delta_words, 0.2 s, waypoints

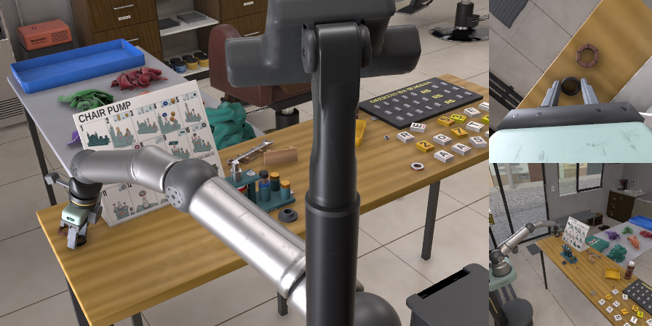R -463 846 1123, -33 94 9, 25 0 97, 40. Base. Camera 861, -3 51 86, 100 6 0

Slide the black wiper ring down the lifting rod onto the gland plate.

R close 6
